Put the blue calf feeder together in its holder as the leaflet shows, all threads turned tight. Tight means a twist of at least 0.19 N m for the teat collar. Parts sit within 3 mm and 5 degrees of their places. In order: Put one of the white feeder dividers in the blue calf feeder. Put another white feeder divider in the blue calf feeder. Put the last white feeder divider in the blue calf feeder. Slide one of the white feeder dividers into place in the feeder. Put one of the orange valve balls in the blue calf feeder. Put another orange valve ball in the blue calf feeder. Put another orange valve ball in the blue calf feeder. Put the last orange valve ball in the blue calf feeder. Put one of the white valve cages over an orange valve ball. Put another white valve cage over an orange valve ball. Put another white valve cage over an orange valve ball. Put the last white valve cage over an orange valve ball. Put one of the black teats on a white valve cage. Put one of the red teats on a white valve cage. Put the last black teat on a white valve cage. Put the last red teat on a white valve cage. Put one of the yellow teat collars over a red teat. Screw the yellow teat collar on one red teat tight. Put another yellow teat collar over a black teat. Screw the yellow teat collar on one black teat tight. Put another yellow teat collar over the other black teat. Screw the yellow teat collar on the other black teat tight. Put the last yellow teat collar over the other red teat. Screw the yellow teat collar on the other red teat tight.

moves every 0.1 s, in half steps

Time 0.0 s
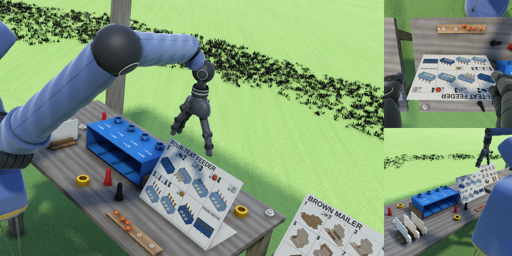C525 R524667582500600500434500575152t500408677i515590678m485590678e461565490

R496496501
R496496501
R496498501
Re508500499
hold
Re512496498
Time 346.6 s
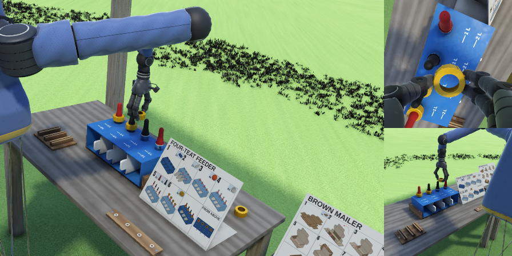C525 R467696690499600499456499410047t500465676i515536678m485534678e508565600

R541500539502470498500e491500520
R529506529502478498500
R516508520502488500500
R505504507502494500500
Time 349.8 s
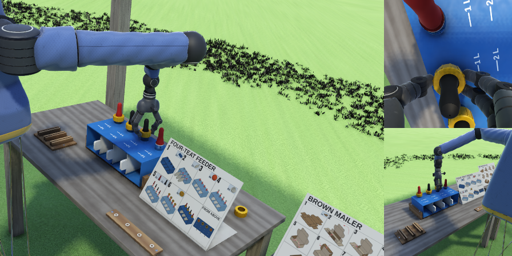C525 R475722697500600500407500464048t500464676i515536678m485534678e509588607

R498502498500598500500t500514497e507530491
R498502498500598500500i500488498
R498502498500598500500m500489498
R498502498500596500500
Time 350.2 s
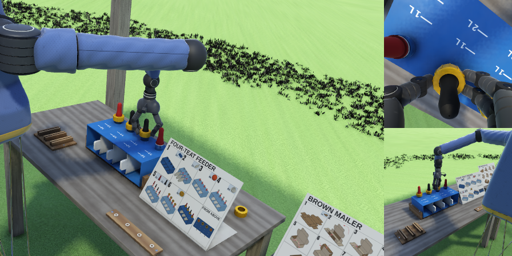C525 R476722697500600500404500527048t500464676i515535678m485534678e510594604

R497502496500598500500i500489498e504532489
R497502496500598500500
R497502496500598500500e503530491
R495502497500598500500
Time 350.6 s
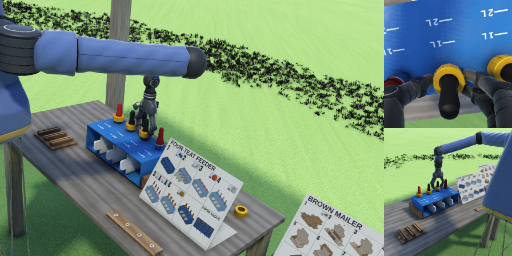C525 R476723697500600500454500589048t500464676i515535678m485534678e511599602

R495502497500598500500e501528494
R495502497500598500500
R495502497500594500500e501524494
R496502499500578500500e500498500
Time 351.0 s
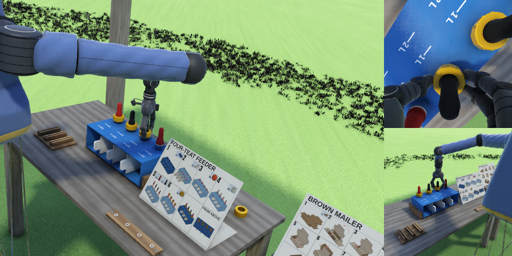C525 R476723696500600500522500597048t500464676i515535678m485534678e511604601

R494502499500554500500t500511498i500492499m500492499e499488504
R496502499500532500500t500504500i500497500m500497500
R496502499500516500500t500499500i500501500m500501500
Rt500498500i500502500m500502500
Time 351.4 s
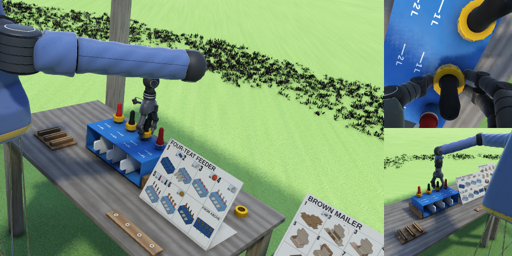C525 R475723696500600500542500591050t500463677i515536678m485535678e511602601

R496502499500502500500t500497500i500503500m500503500
Rt500496500i500504500m500504500
Rt500494500i500506500m500507500
Ri500504500
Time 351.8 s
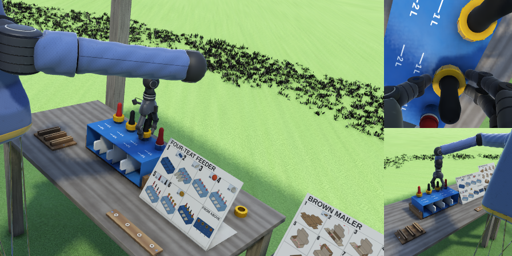C525 R475723696500600500543500590061t500457677i515542678m485541678e511603601

Rm500504500
R498496500
hold
R496496501
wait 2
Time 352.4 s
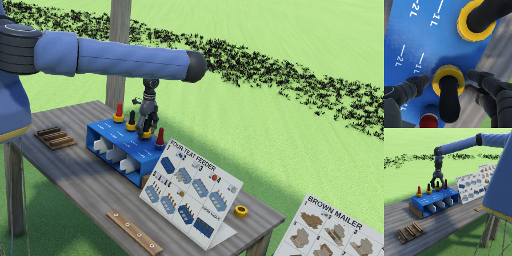C525 R475723696500600500543500590064t500456677i515542678m485543678e511603601

R498496498
R498496498500490500500
R498496500500472500500e500494500
R498498500500448500500
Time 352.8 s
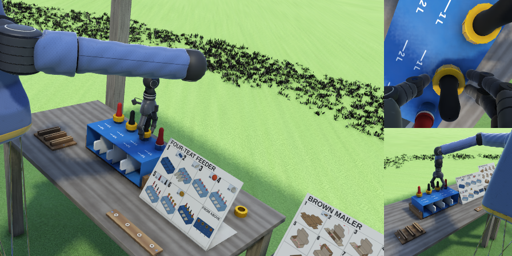C525 R475723696500600500529500596064t500456677i515543678m485543678e511602601

R498498500500422500500e497482509
R498498500500408500500
R498496502502404500500e498476511
R496498503500402500500
